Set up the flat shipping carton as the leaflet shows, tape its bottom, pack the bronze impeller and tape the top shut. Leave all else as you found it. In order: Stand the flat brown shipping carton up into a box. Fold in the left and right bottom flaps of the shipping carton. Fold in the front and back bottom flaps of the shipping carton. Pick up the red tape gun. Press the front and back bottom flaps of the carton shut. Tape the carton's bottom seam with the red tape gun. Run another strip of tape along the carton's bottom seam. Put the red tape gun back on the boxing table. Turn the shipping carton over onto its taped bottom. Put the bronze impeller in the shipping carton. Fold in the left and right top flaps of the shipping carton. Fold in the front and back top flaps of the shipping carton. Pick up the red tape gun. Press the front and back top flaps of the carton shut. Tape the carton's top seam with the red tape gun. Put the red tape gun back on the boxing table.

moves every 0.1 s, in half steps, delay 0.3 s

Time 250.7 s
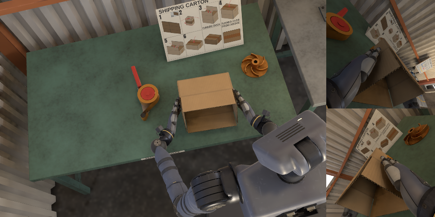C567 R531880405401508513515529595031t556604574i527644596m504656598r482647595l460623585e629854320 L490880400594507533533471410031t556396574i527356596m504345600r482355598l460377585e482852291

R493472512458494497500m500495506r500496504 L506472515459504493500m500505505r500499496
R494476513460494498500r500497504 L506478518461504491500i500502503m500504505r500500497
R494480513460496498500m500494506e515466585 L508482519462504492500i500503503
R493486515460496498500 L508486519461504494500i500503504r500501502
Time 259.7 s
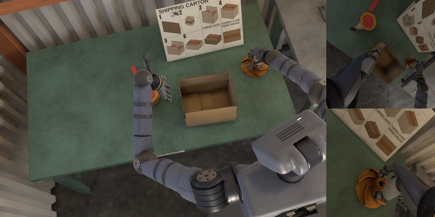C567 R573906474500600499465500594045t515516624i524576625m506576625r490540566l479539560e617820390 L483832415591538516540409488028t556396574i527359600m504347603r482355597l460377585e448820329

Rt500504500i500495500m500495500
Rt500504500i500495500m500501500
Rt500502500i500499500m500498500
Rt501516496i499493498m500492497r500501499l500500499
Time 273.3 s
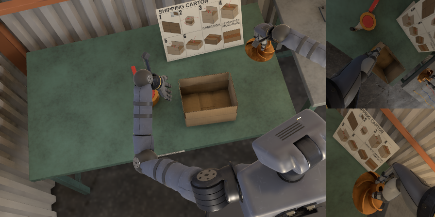C567 R571854472500600500460500592025t516510625i523547625m507554628r490543556l478541551e641801396 L483832415591538516540409488028t556396574i527359600m504347603r482355597l460377585e448820329

R440488448497476500500e483500504
R438490446499476502500e483500504
R438490446500476500500e476500507
R438490446500476500500e474500507
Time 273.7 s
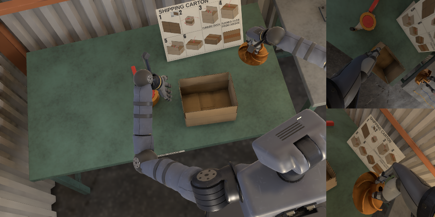C567 R561850464500600500448500586025t516510625i523547625m507554628r490543556l478542551e640800396 L483832415591538516540409488028t556396574i527359600m504347603r482355597l460377585e448820329

R438490446500478500500e471500507
R438490446498476499500e469500506
R438490446498476499500e466500506
R438490446500476500500e464500506
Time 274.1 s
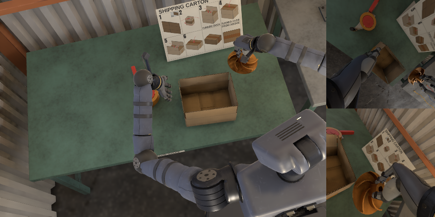C567 R547850453500600500434500575025t516510625i523547625m507554628r490543556l478541551e635801398 L483832415591538516540409488028t556396574i527359600m504347603r482355597l460377585e448820329

R438490446500476500500e462500505
R438488446500476500500t502544488i496486494e459498505
R440490448498476499500e458498504
R440490448498476499500e456498503
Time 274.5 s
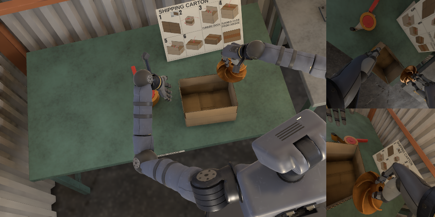C567 R534849442500600500422500562025t516510625i523547625m507554628r490543556l478541551e628802399 L483832415591538516540409488028t556396574i527359600m504347603r482355597l460377585e448820329

R443490450500478500500e457498501
R452494458501482498500t500541487i496487493e462498499
R459510461500484500500t503523490i498491494m501507506e464502499
R466510469500486500500t500489503i502507502m503524516r500500502l500499502
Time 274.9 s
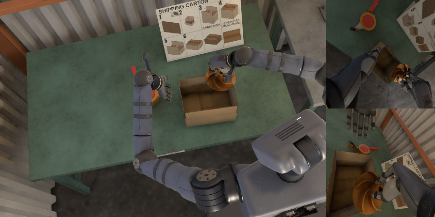C567 R520848431500600499412500547013t517518625i521542623m506550626r490543556l478541551e619802400 L483832415591538516540409488028t556396574i527359600m504347603r482355597l460377585e448820329

R480506481t500500503i502507502r500498510l501498509
Rl501498508
R501500498500498500500t499506501
Rt499507500
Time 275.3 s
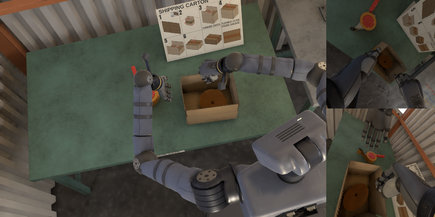C567 R510848423500600500407500536000t516536621i522545624m504533615r490543556l478541551e611802400 L483832415591538516540409488028t556396574i527359600m504347603r482355597l460377585e448820329

Rt500506500
Rt500505500
Rt501511496i498495498m500495497r500500499
Rt503524489i496488495m499489493r500500497l500500498
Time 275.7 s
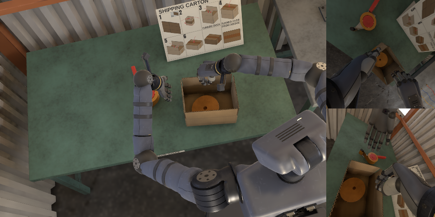C567 R509848422500600500406500534000t515538624i524550625m506550625r490541566l479539559e611802400 L483832415591538516540409488028t556396574i527359600m504347603r482355597l460377585e448820329

Rt504529485i496485493m498486491
Rt502519491i497490496m498491495r500500497l501500497
Rt502513495i501496498m498496498
Rt518520491i505509502m499505502r500500502l501500499
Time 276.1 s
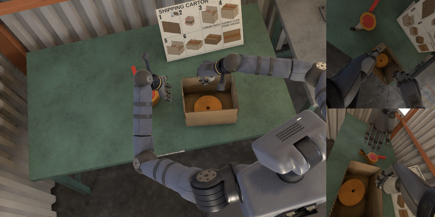C567 R509849423500600500406500534000t515543624i523550625m507550624r490541565l479539559e611802400 L483832415591538516540409488028t556396574i527359600m504347603r482355597l460377585e448820329

Rt535529483i507543502m501540510r499501527l501498509
Rt542538471i508573487m502577499r495534555l496511536
Rt530539463i505577468m498589479r491588543l486548546
Rt510534463i500551469m497564470r493601508l478578523
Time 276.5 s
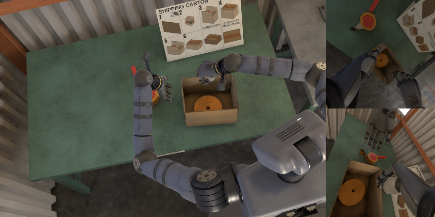C567 R509849423500600500406500534000t517545623i523554626m506550625r490540563l479539556e611802400 L483832415591538516540409488028t556396574i527359600m504347603r482355597l460377585e448820329

Rt497523475i497522480m497529480r497572480l481570496
Rt498510488i497507492m499509492r500527481l492536485
Rt496504498i499504495m500504495r500507493l501509493
Rt498502500m500502497l502506494
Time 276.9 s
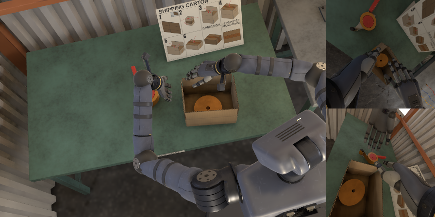C567 R509849423500600500406500534032t562592585i530636605m505642613r482617617l466582605e611802400 L483832415591538516540409488028t556396574i527359600m504347603r482355597l460377585e448820329

R500498500497504500500i500503496m500500499r500501499 L503500500
R500498500494510501500t498500502m500499500
R503498500490518502500t500500501m500504495 L506502499
R504498501486524504500t500500501m500505494 L508504499499500502500
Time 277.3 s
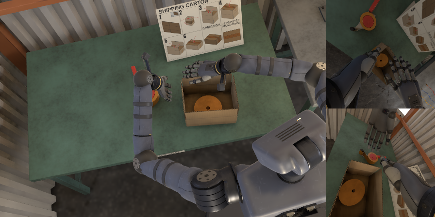C567 R509848423500600500406500534027t557603573i527641601m504651605r482645598l460619590e611802400 L483832415591538516540409488028t556396574i527359600m504347603r482355597l460377585e448820329

R504498501483528504500 L511504499
R504496501481532505500 L514502499499502502500
R504496501479534503500t501500500m500499500 L514504499
R504496501479532503500 L511504499499500502500
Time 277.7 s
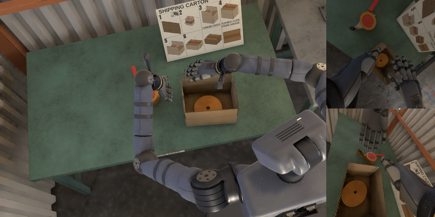C567 R509848422498600493411501545026t556604575i526641600m504650606r482645598l460623585e611803399 L484833415591539516541409488028t556396574i527359600m504347603r482355597l460377585e449820329

R503496500481532505500t499500500m500499500 L511504499
R503496500481532505500t497501500m500506493 L511504499499500502500
R504496501481532505500 L511504499
R504498501481534505500t496502500m500506493 L511504499497502500500
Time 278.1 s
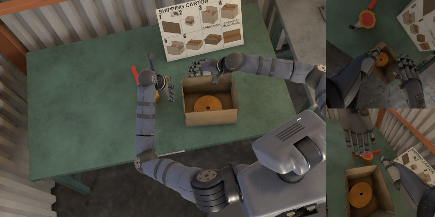C567 R510847422491598480424507565026t557603574i526641600m504648609r482645598l460623585e612805398 L487833415591540515541410489028t556396574i527359600m504347603r482355597l460377585e449821329

R506498499481534505500t501500500e504504498 L511504499
R504496501481532505500m500499500 L511504499499500502500
R506496499479532503500 L511504499499500502500
R506498499479532503500t502499500m500503495 L513504500
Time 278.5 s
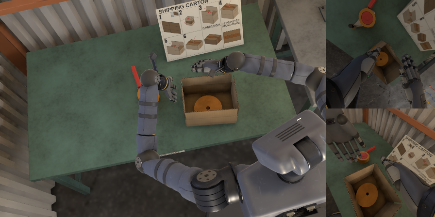C567 R510847422481593469442514580026t554604575i526641600m504651605r482645598l460623585e612807397 L489834414590541514542410490028t556396574i527359600m504347603r482355597l460377585e450821330

R506498499482532503500t501500500 L513502500
R506498499482532503500 L511504499499502502500
R506498499481532505500t499500500 L511504499
R506498499481534505500t501500500 L511504499499500502500
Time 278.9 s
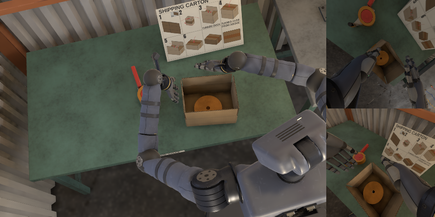C567 R511846422469587462462526589025t556604574i526641600m504648609r482645598l460623585e613809397 L492835414590541513543410491028t556396574i527359600m504347603r482355597l460377585e451822330

R507498498479534503500t499501500 L511504499499500502500
R504496498481532505500t499500500 L511504499
R504498498481532505500m500499500 L511504499499500502500
R505498497481532505500m500503496e503508497 L513504497
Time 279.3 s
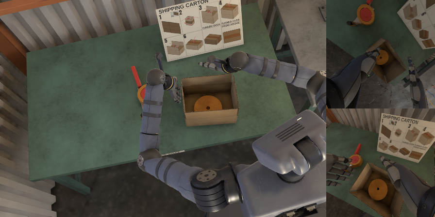C567 R512845421457580459483537591027t557603574i526641600m504650606r482645598l460623585e614811395 L494836414590542512543410491028t556396574i527359600m504347603r482355597l460377585e452822331

R505498497479532503500m500504495 L513502497499502502500
R505498497479532503500t500501500 L511504499
R505498497481532505500 L512504502499500502500
R505498497481532505500 L513504500
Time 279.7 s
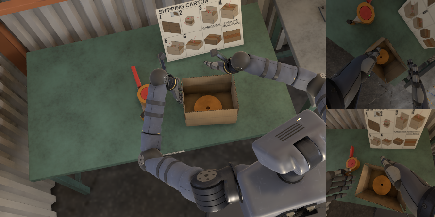C567 R512844421444572460503550586026t556603574i526641600m504648608r482645598l460623585e614814394 L497837414589543512544411492028t556396574i527359600m504347603r482355597l460377585e453823331

R505496497481534505500m500499500 L511504499499500502500
R504496495481534505500m500503496 L511504499
R503498497481532505500 L511504499497502500500
R503498497481532505500 L511504499
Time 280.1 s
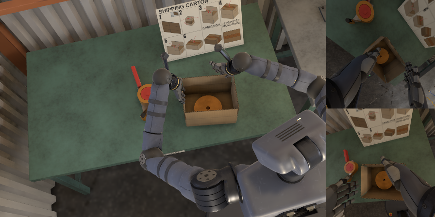C567 R513843421432564465521563575026t556604574i526641600m504650606r482645598l460623585e615816393 L499838414589544511545411492028t556396574i527359600m504347603r482355597l460377585e454824332

R504498495479532503500e499508494 L511504499
R504496495481532505500 L513504497499500502500
R504498495481532505500 L513504497
R504498495481532505500 L511502499499500502500
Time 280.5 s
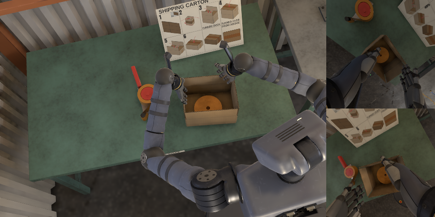C567 R513843420422557474535574557026t556604574i526641600m504650607r482645598l460623585e614820391 L501839413589545510545411493028t556396574i527359600m504347603r482355597l460377585e455824333

R504496495481532505500 L511504499
R504496495481532505500 L511504499499502502500
R503498497482528503500 L510504500
R503498497485522503500 L507502501
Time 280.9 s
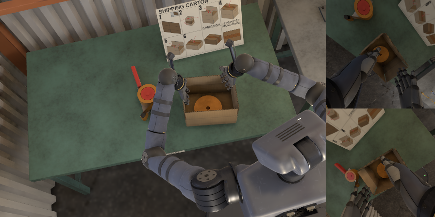C567 R514842420415551486544582536026t556604574i526641600m504650606r482645598l460623585e614822389 L504840413589546509546412494028t556396574i527359600m504347603r482355597l460377585e456824333

R500500497490516502500 L506502499
R500500497496510502500
hold
hold
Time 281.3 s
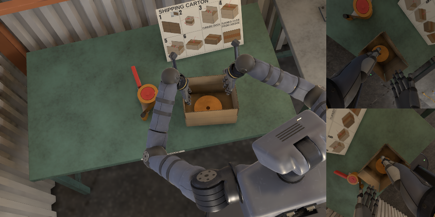C567 R514841420412548498547587515026t556604574i526641600m504650606r482645598l460623585e612825387 L506841413588546508547412494028t556396574i527359600m504347603r482355597l460377585e457825334

hold
L501500498499500502500
hold
R502500501 L500498500500500500500
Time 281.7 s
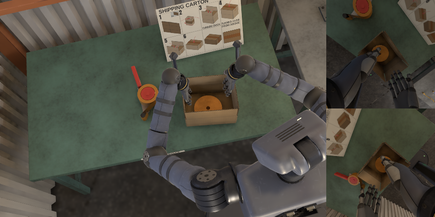C567 R514841419412547501547588512026t556604574i526641600m504650606r482645598l460623585e612825386 L506841413588546508547412494028t556396574i527359600m504347603r482355597l460377585e457825334

hold
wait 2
R500510500 L500510500
R500524500 L500524500
R500544500 L503542500
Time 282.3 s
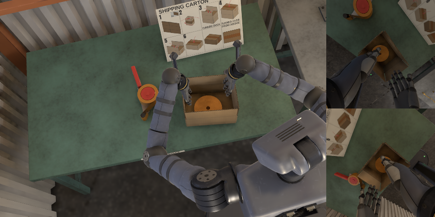C567 R514841420412547501547588512026t556604574i526641600m504650606r482645598l460623585e612825386 L506841413588547508547412494028t556396574i527359600m504347603r482355597l460377585e457825334

R500558500e510516488 L502558501
R502568501 L500568500
R502572501 L500572500
R500574500 L502572501
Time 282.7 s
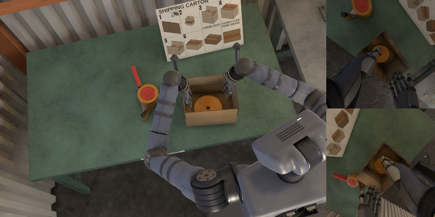C567 R514848420412547501547588512026t556604574i526641600m504650606r482645598l460623585e613827385 L506847413588547508547412494028t556396574i527359600m504347603r482355597l460377585e457826333

R498572499 L502572501
R500570500 L500574500
R500570500 L500572500
R500564500e499510489 L500564500
